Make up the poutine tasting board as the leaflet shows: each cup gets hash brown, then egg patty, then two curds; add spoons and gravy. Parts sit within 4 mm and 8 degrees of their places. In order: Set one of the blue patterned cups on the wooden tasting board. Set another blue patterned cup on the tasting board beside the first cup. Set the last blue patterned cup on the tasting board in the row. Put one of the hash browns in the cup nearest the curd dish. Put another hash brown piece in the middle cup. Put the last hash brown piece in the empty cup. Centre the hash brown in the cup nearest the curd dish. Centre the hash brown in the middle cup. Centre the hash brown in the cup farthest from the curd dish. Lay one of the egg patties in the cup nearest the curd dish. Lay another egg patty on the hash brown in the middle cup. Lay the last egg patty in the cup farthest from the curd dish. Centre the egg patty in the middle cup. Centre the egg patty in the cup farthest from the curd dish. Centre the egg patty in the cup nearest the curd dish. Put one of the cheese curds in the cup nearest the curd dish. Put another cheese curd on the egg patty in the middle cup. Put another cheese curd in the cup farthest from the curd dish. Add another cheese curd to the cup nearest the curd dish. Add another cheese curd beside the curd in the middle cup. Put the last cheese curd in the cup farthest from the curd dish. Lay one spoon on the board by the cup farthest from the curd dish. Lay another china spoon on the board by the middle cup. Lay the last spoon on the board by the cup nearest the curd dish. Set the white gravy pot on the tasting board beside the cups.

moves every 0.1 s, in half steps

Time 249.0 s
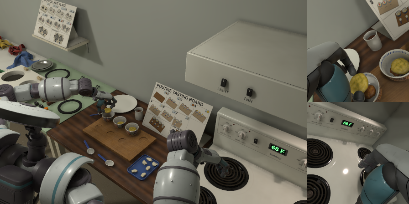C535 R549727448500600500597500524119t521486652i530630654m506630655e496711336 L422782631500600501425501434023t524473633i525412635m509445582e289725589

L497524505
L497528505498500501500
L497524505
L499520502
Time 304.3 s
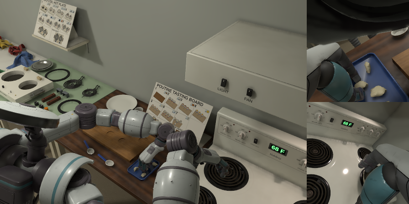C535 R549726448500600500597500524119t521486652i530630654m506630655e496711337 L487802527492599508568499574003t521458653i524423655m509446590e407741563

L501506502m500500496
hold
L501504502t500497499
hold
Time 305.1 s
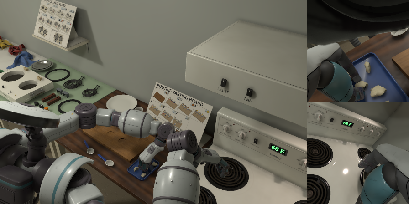C535 R549727448500600500597500524119t521486652i530630654m506630655e496711337 L487801527493599508568499574002t522457653i524424655m509446586e406741564

L500494500
hold
L500498500
L500498500
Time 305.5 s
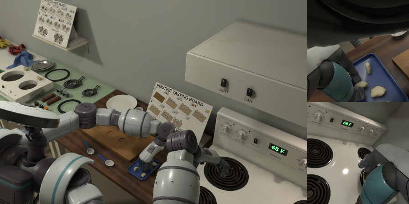C535 R549726448500600500597500524119t521486652i530630654m506630655e496711337 L487801527493599508568499574002t522457653i524424655m509446586e406740564

hold
hold
L499478502
L496456509e495466510
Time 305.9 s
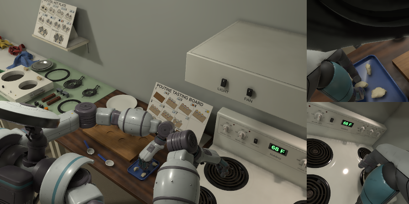C535 R549727448500600500597500524119t521486652i530630654m506630655e496711337 L486797528493599508568499574002t522457653i524424655m509446586e406740564

L489444534500498500500e485434521
L481446564500494500500e472438531
L473458593500492500500e459460537
L468476611498492501500e452482537
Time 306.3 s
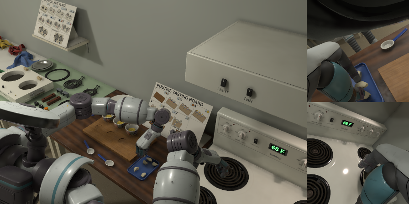C535 R549727448500600500597500524119t521486652i530630654m506630655e496711336 L482787542493599508565499576002t522457653i524424655m509446586e401728570

L466482620498492501500e454486534
L464484619501492502500e457488531
L465484616502492501500e460486526
L465484616502492501500e469480522
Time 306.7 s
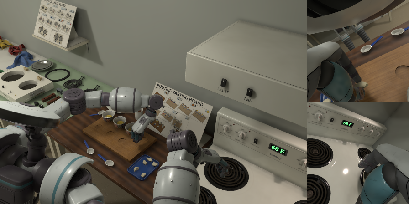C535 R549726448500600500597500524119t521486652i530630654m506630655e496711337 L474783568492599507560500580002t522457653i524424655m509446586e391726577

L465482616502492499500e476450517
L465484616500492500500e480438510
L469482607502494499500e487456506
L472488591502494501500e492484502
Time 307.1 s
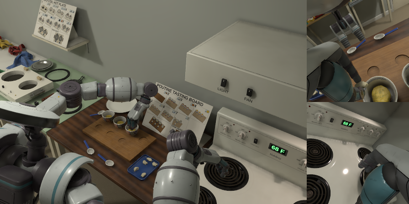C535 R549726448500600500597500524119t521486652i530630654m506630655e496711336 L468780589492600506556500583001t522457653i524424655m509446586e386716579

L480492568502496501500
L488494545
L494498521502498501500
hold
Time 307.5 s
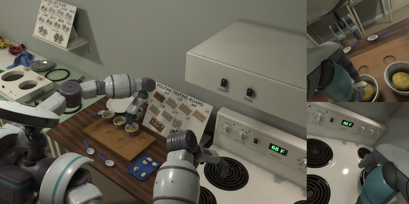C535 R549727448500600500597500524119t521486652i530630654m506630655e496711336 L464779600491599506553500585001t522457653i524424655m509446586e386716579

L500500500
hold
L500504500502502499500
L503516497505508496500
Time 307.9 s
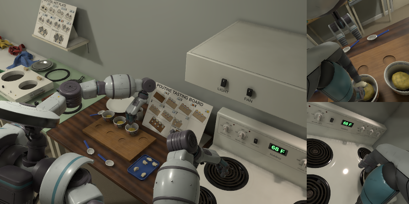C535 R549727448500600500597500524119t521486652i530630654m506630655e496711336 L464779600492599507554498584001t522457653i524424655m509446586e386716580

L505528496510512493500
L505534494510512493500
L505532496508510493500
L503526497505506496500e492502502
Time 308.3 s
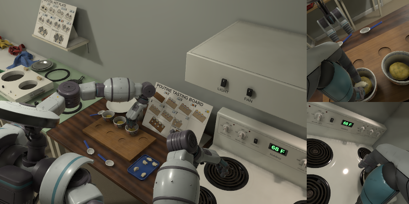C535 R549726448500600500597500524119t521486652i530630654m506630655e496711336 L466786599497599515561490579001t522457653i524424655m509446586e384717581

L502520499503504497500e499502502
Le496498501
hold
hold
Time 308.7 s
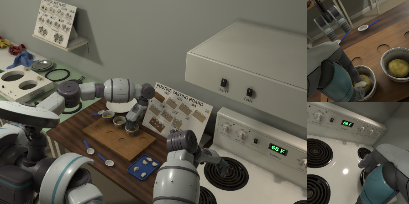C535 R549727448500600500597500524119t521486652i530630654m506630655e496711336 L466788599498599516562489578001t522457653i524424655m509446586e383717581

hold
L498502499498498501500t500499500
L497502497i500501500
Lt500501500i500499500
L499498498
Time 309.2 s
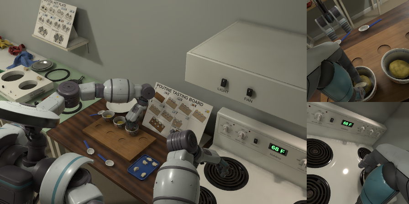C535 R549727448500600500597500524119t521486652i530630654m506630655e496711336 L466788599498599515561490579001t522457653i524424655m509446586e383717581

L499496498t500503500i500497500m500500501
L500492500t500504500m500500503
L500476500i499499500m500501504
L502460499m500501504
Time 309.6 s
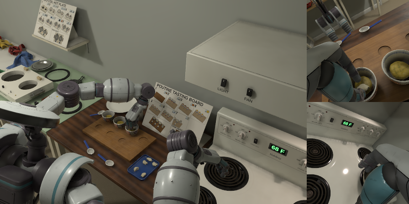C535 R549727448500600500597500524119t521486652i530630654m506630655e496711336 L465787599498599515561490579006t522460653i524422655m509446588e383716581

L504448491m500500503
L507448475499500502500t500501501m500499502e507470494
L518468447497500503500m500499502e512480490
L527496419497502503500e518494489
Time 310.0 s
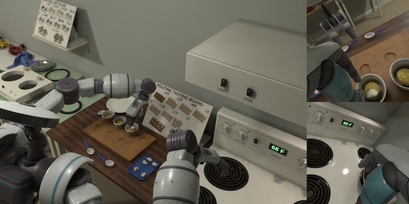C535 R549726448500600500597500524119t521486652i530630654m506630655e496711336 L467776593497599514561491579008t521462653i523422655m509446592e384711580

L532520401497502503500
L538528393495502504500
L537534389495502504500e542524479
L537534389495502504500e541520476
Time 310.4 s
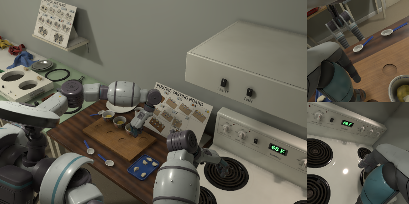C535 R549727448500600500597500524119t521486652i530630654m506630655e496711336 L475782571495599512563494578008t521462654i523422655m509446592e390715577

L537534389494502502500e541544476
L535532390494502502500e540556474
L531532399495502504500e540546472
L527528415e538528472
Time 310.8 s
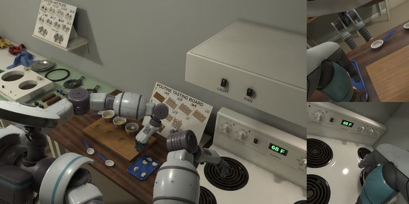C535 R549727448500600500597500524119t521486652i530630654m506630655e496711336 L482789548492599509564498577008t521462654i523422655m509446592e399723571

L521520436496502501500e529518477
L515510458
L505506480
L500504494
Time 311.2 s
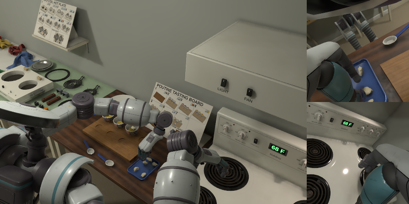C535 R549727448500600500597500524119t521486652i530630654m506630655e496711336 L485792537492599508565499576008t521462654i523422655m509446592e404726567

hold
hold
L499514498t500501500i500499500
L497528497t500502500i500497500
